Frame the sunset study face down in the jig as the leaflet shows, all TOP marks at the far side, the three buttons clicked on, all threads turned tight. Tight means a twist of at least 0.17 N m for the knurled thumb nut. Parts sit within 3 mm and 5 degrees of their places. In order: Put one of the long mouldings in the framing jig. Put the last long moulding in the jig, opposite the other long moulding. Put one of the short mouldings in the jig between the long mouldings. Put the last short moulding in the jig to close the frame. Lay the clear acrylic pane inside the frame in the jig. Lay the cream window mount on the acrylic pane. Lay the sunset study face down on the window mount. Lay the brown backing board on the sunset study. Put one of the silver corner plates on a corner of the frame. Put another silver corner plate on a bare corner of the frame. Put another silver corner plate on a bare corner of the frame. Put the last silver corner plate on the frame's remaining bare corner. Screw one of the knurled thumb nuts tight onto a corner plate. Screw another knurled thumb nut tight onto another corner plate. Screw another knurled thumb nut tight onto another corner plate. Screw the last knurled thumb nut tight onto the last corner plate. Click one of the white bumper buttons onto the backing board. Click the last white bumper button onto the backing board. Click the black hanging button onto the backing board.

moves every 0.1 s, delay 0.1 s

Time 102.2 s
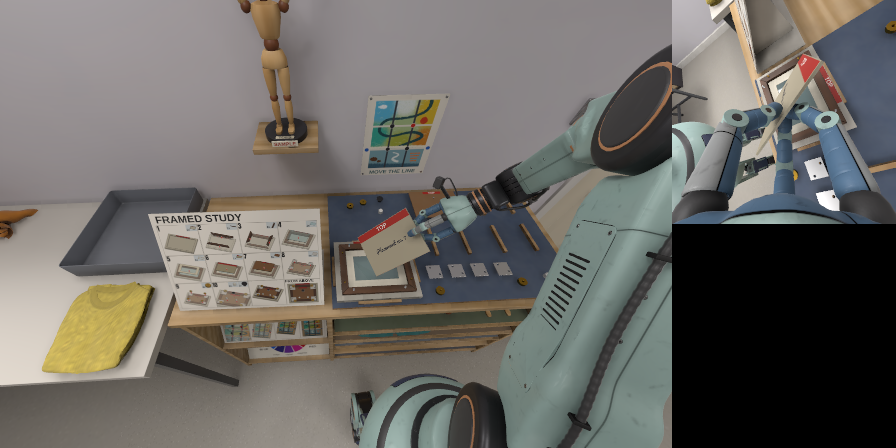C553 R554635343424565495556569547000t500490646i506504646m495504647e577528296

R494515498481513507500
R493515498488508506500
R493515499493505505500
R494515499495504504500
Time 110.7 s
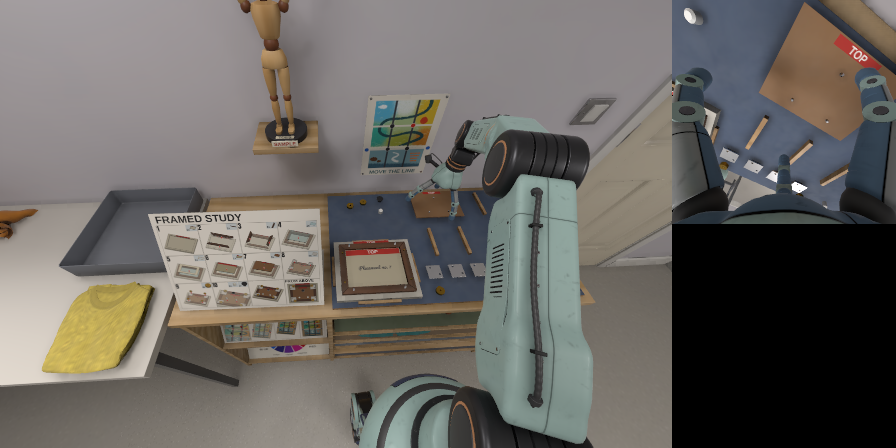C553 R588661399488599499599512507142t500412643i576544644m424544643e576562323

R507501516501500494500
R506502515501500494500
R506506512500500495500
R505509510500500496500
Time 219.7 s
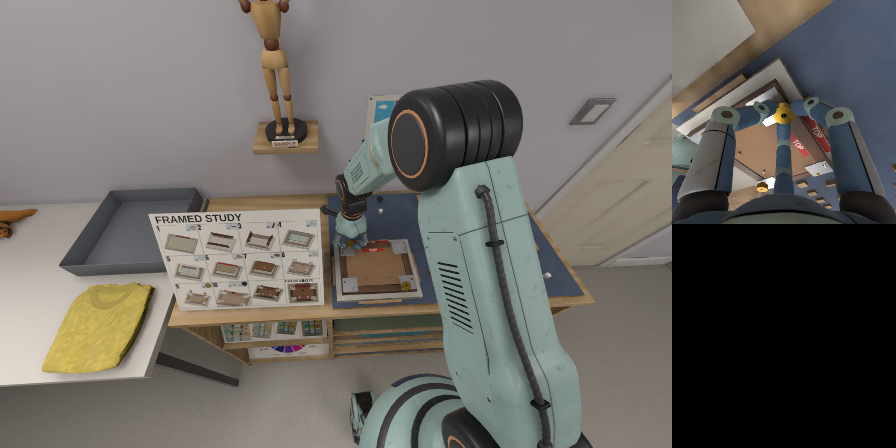C553 R514670359500600500589500545019t500483646i515509646m485508646e533539308

R500500500500555500500
R500499500500555499500
R500499500500555499500
R500500500500554500500
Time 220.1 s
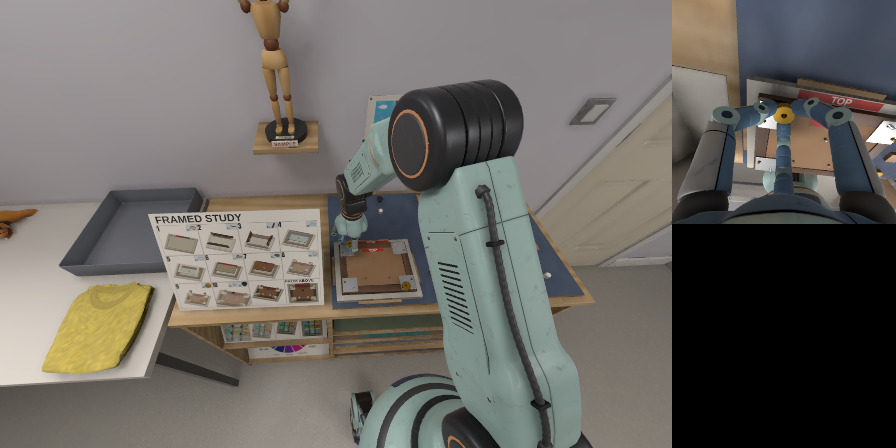C553 R514670359500600500593500463019t500483646i515509646m484508646e533539308

R500500500500551500500t500509496i488495494m511493494
R500500500500532500500t500503499i496498498m504498498
Rt500499500i501501500m499500500
R500499500500502500500t500497500i503502500m497501500
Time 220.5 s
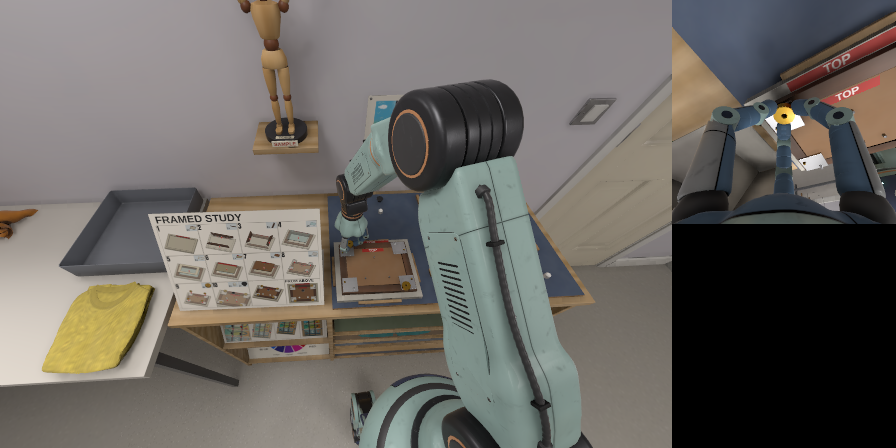C553 R514670359500600500557500418020t500482646i516509646m484509646e533539308

Rt500496500i503502500m497501500
R500500500
Ri502501500m498501500
Rt500498500i502501500m498501500
hold
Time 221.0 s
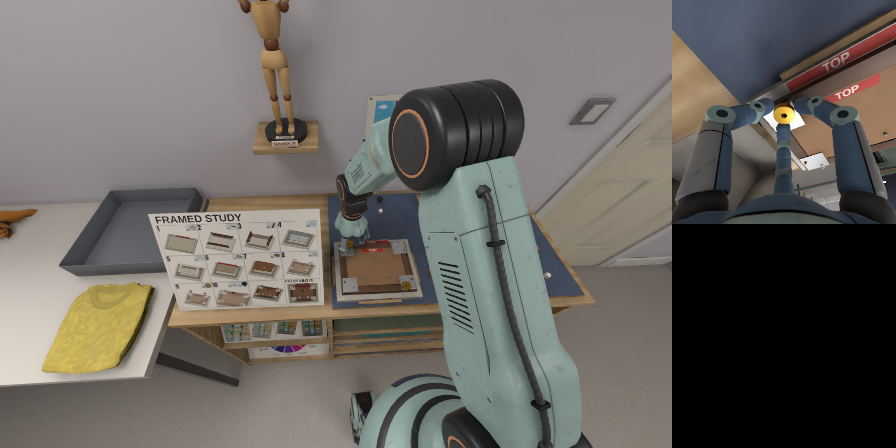C553 R514670359500600500556500417029t500477646i520512646m480511646e534539308

Rm499501500
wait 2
R500500500500477500500
R500500500500454500500
R500500500500445500500
R500500500500445500500
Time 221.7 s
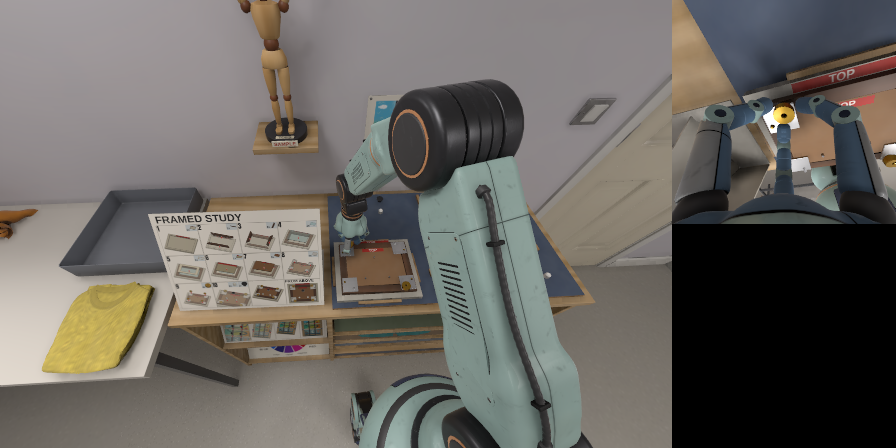C553 R514670359500600500581500441031t500477646i520512646m479512646e533539308

R500500500500445500500
R500500500500445501500
R500500500500445501500
R501500500500446500500
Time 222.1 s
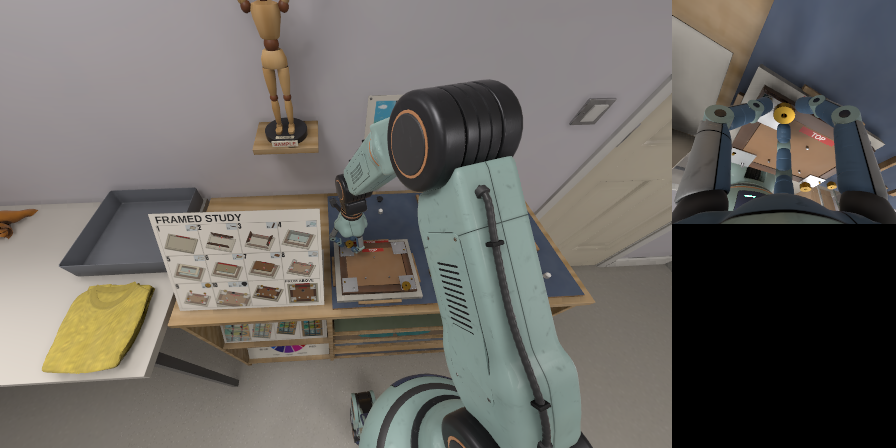C553 R514670359500600500598500521031t500477646i520512646m479512646e533539308

R500500500500445500500
R500500500500445501500
R500500500500445501500
R500500500500446500500
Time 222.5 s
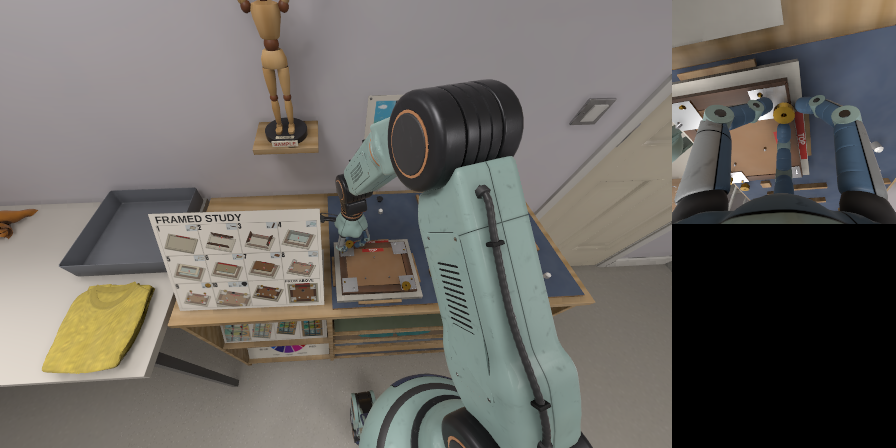C553 R514670359500600500541500591031t500477646i520512646m479512646e534539308

R500500500500446500500
R500500500500445500500
R500500500500445500500
R500500500500446500500
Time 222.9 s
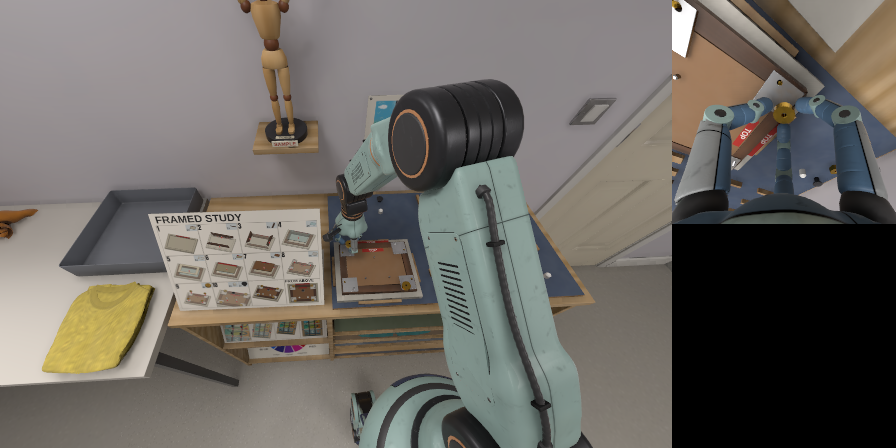C553 R514670359500600500470500595031t500477646i520512646m479512646e533539308

R500500500500445500500
R500500500500445500500
R500500500500445500500
R500500500500446500500
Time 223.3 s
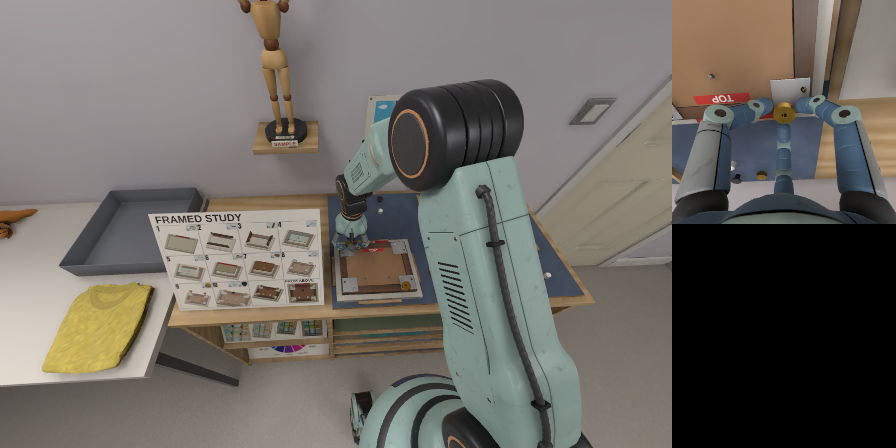C553 R514670359500600500409500542031t500477646i520512646m479512646e533539308

R500500500500445500500
R500500500500445500500
R500500500500446500500
R500500500500446500500
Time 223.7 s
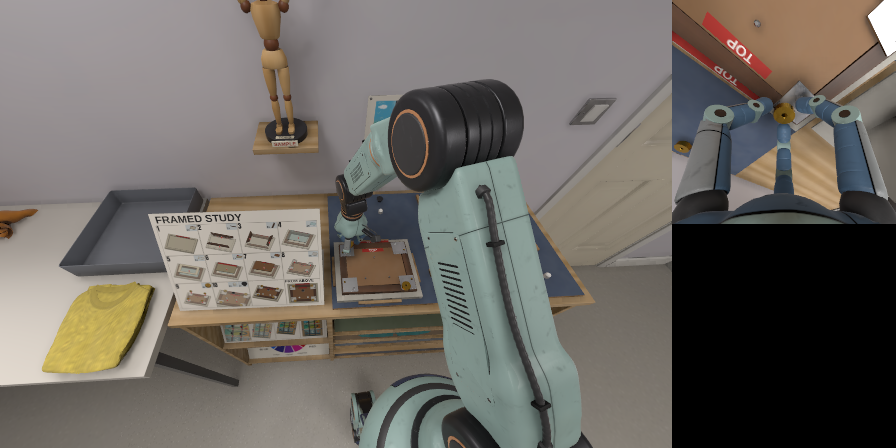C553 R514670359500600500408500461031t500477646i520512646m479512646e533539308

R500500500500445500500
R500500500500449500500t500505500i496498500m504498500
R500500500500468500500t500509500
Rt500504500i496498500m504498500
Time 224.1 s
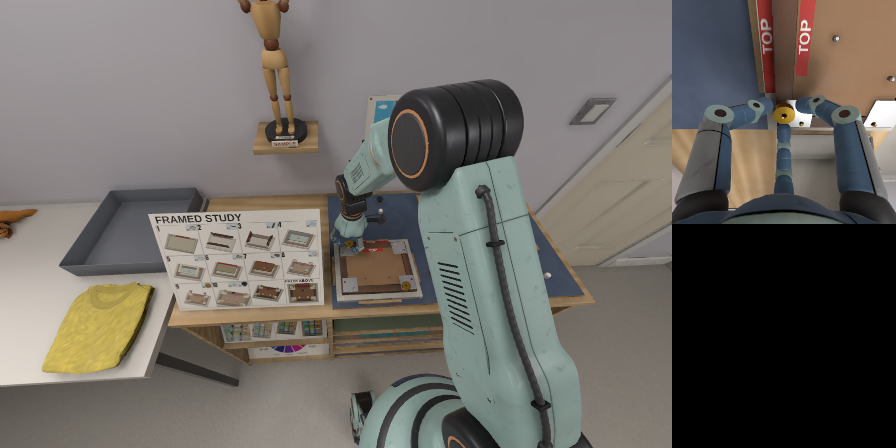C553 R514670359500600500465500406030t500477646i520512646m480511646e533539308

Rt500499500i496497500m504498500
Ri496497500m501500500
Rt500505498i497498498m504498498
Rt500510497i491495495m510494495
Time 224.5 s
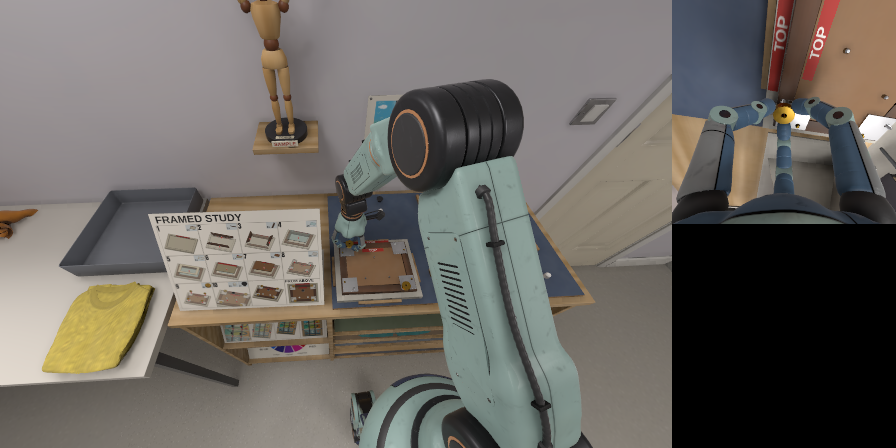C553 R514670359500600500474500403023t500480646i516509647m483510647e533539308

Rt500511496i489494494m512493494
hold
R500500500
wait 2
R500500500500523500500
R500500500500546500500
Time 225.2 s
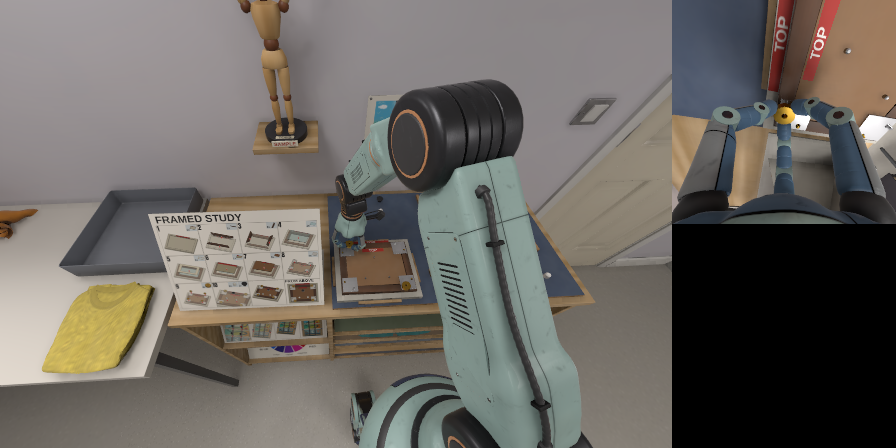C553 R514670359500600500474500404020t500483646i516509646m484510646e533539308

R500500500500554500500t500509496i488495494m512493494
R500500500500555500500t500510496i486495493m513492493
R500500500500554500500t500512495i484494492m514490492
R500500500500555500500t500512494i483493491m514490491
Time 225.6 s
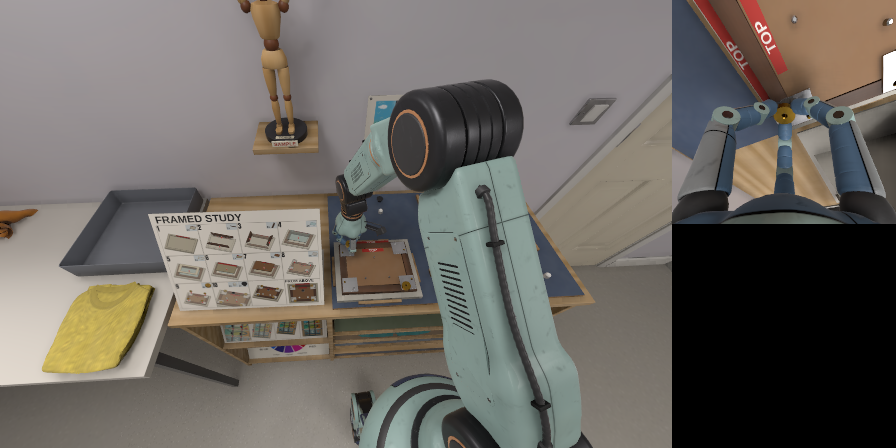C553 R514670359500600500415500448020t500483646i516508646m485510646e533539308

R500500500500555500500
R500500500500555500500i483493491
R500500500500555500500
R500500500500555500500
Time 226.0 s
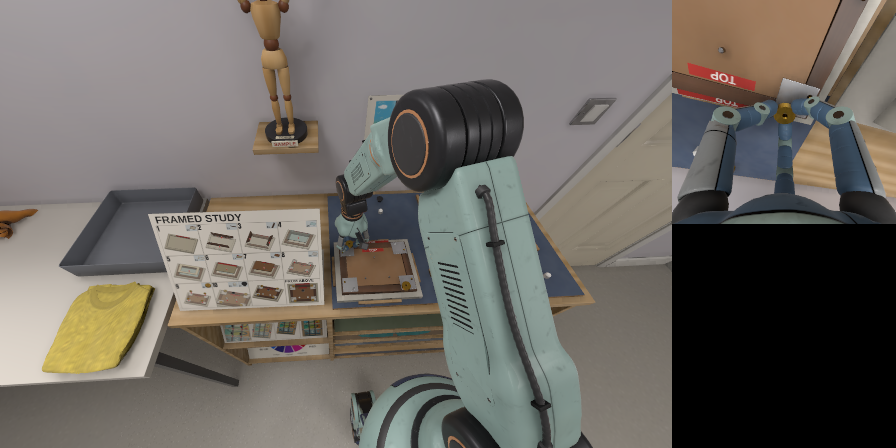C553 R514670359500600500404500527019t500483646i516509646m486510646e533539308

R500500501500555500500
R500500501500555500500
R500500500500555500500i483494491m513490492
R500500500500555500500
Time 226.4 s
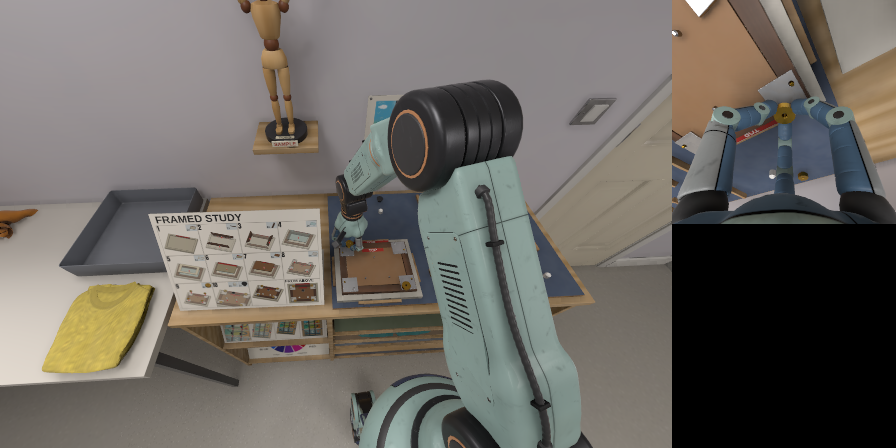C553 R514670359500600500456500590019t500483646i516508646m486510646e533539308

R500500501500555500500
R500500501500554500500
R500500500500555500500
R500500500500555500500
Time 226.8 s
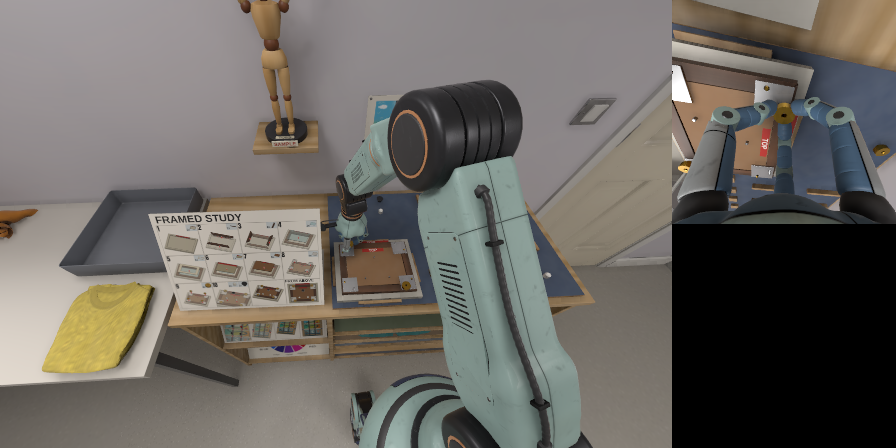C553 R514670359500600500537500593019t500483646i515509646m485510646e533539308

R500500501500555500500
R500500501500555499500t500513494i484494492
R500500500500555499500
R501500500500554500500
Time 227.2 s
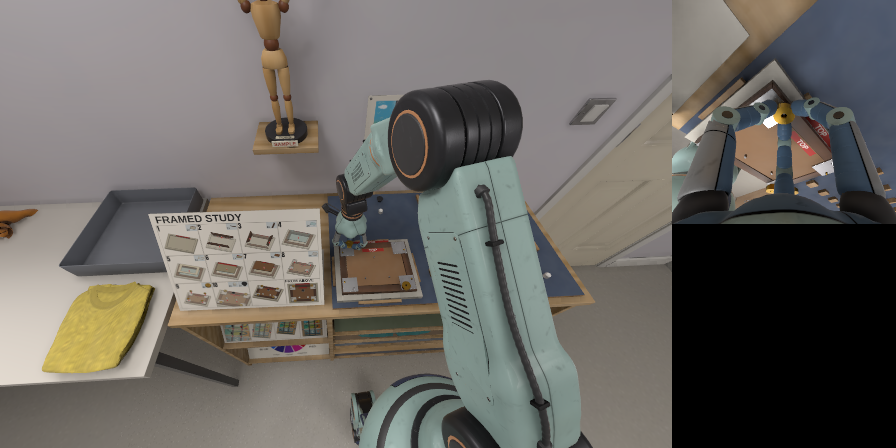C553 R514670359500600500594500535019t500483646i515509646m485509646e533539308

R501500500500555500500
R500500500500555499500
R500500500500555499500
R500500500500550500500t500510496i489495495m511493495
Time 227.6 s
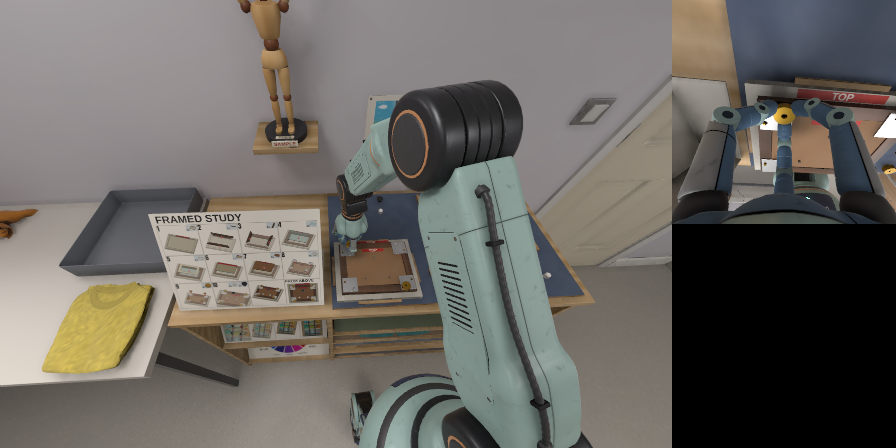C553 R514670359500600500589500454019t500483646i515510646m485510646e533539308

R500499500500532500500t500503499i496498499m504497499
Rt500499500i501500500m499500500
Rt500497500i502501500m497501500
Rt500496499i503502499m497501499
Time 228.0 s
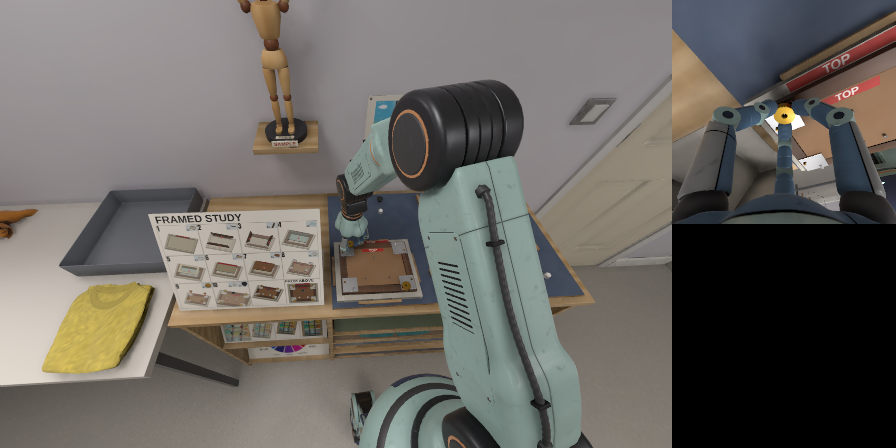C553 R514670359500600500557500418021t500482646i516510646m484511647e533539308

R500500500500500500500
Rt500498500
Rt500498501i501501501
Rt500498501i501500501m498500501
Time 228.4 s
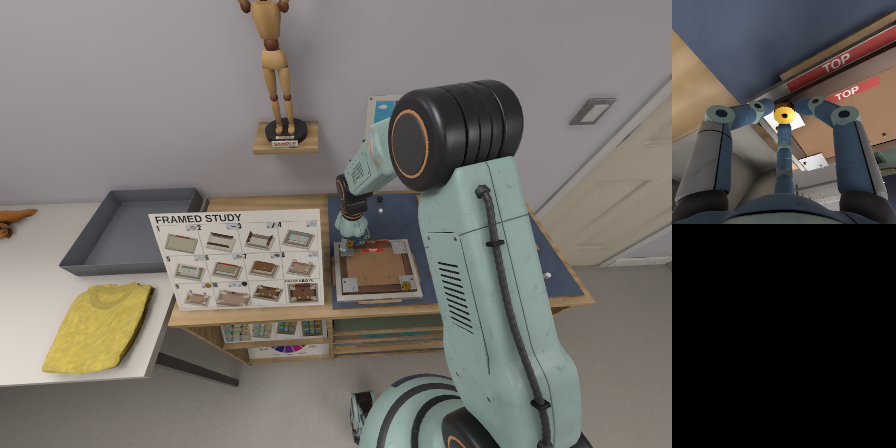C553 R514670359500600500557500418030t500477646i519512646m481511646e533539308

Ri501500501
Ri501500500
Rt500499500i501500500
hold
R500500500500496500500
R500500500500477500500
R500500500500456500500
R500500500500447500500
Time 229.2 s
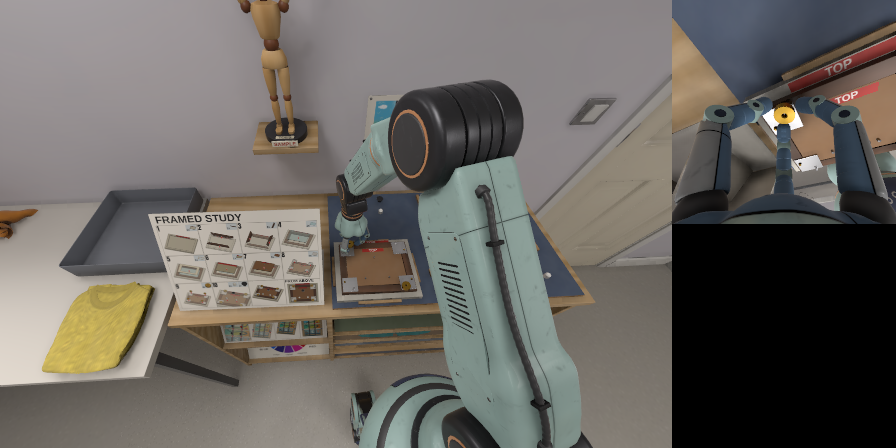C553 R514670359500600500569500427031t500476646i520512646m480511647e533539308

R500500500500445500500
R500500500500445501500
R500500500500446501500
R500500500500445500500
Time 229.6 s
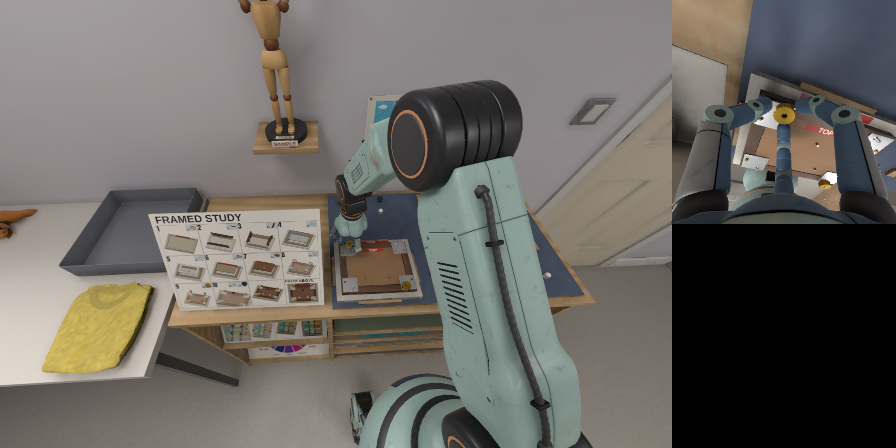C553 R514670359500600500600500500031t500476646i520512646m480511647e533539308

R500500500500445500500
R500500500500445501500
R500500500500445501500
R500500500500445500500
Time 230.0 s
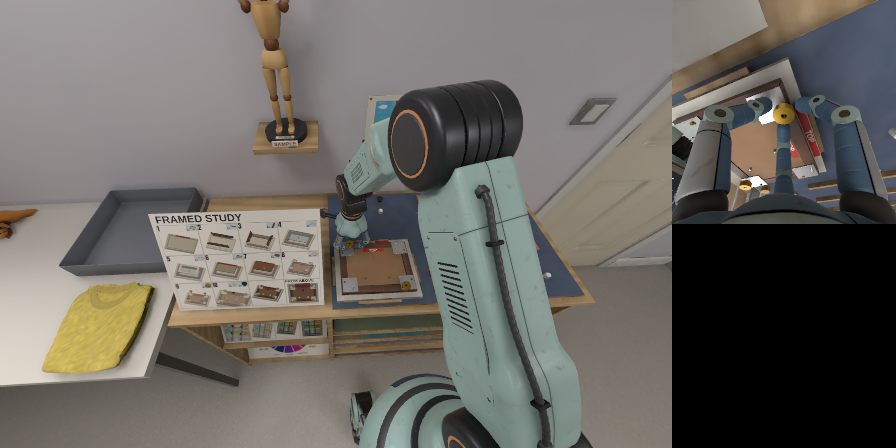C553 R514670359500600500566500575031t500476646i520512646m480511647e534539308

R500500500500446500500
R500500500500445500500
R500500500500445500500
R500500500500446500500
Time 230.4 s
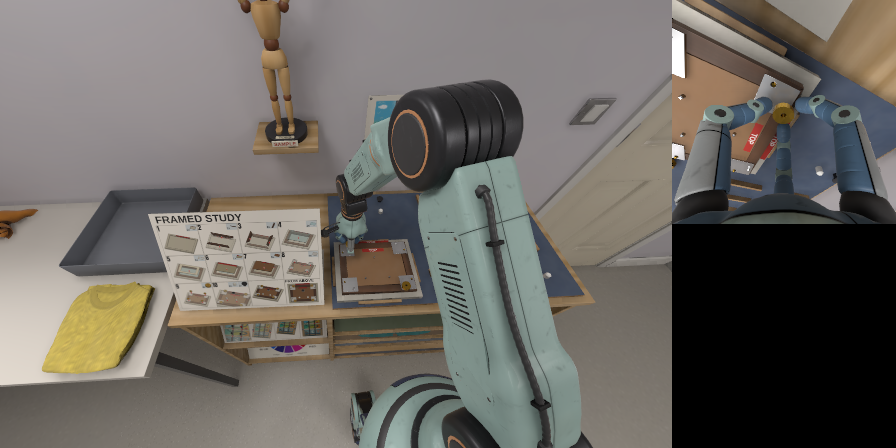C553 R514670359500600500489500599031t500476646i520512646m480511647e533539308

R500500500500445500500
R500500500500445500500
R500500500500445500500
R500500500500445500500
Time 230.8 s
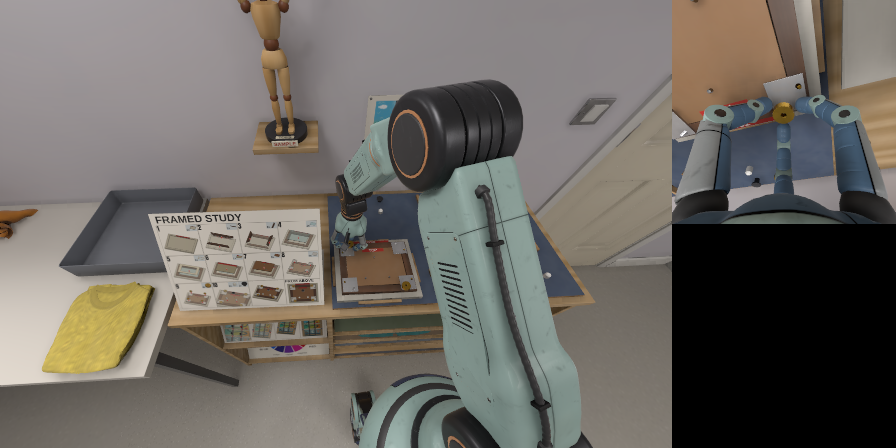C553 R514670359500600500419500559031t500476646i520512646m480511647e533539308

R500500500500445500500
R500500500500445500500
R500500500500446500500
R500500500500445500500
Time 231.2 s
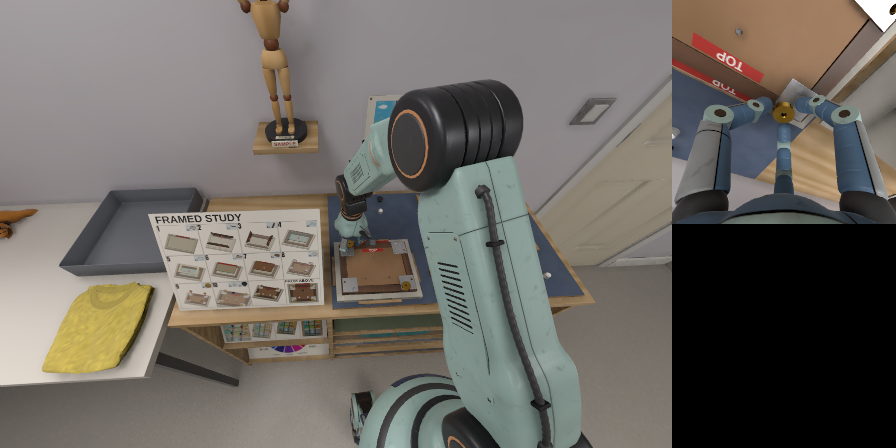C553 R514670359500600500402500480031t500476646i520512646m480511647e533539308

R500500500500445500500
R500500500500445500500
R500500499500448500500t500505500i496498500m504498500
R500500499500468500500
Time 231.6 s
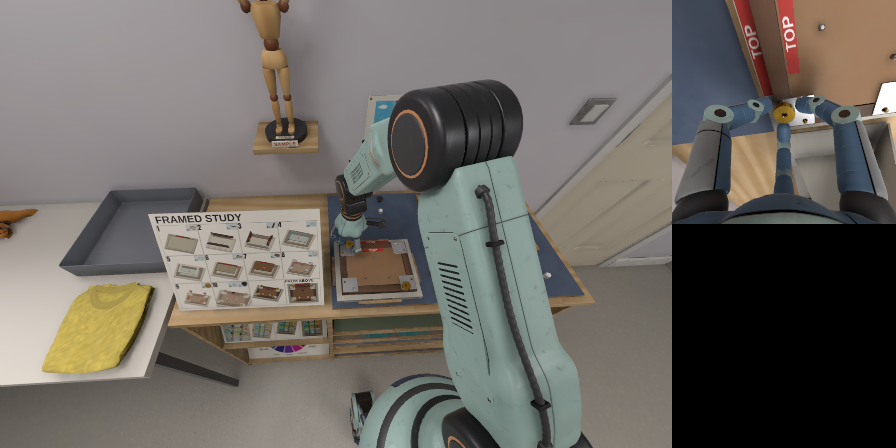C553 R514670359500600500449500414031t500476646i520512646m480511647e533539308

R500500500500489500500t500505500i496498500m505498500
Rt500505500i496497500m505498500
Rt500499500i498499500m504498500
Rt500504498i494496497m506496497
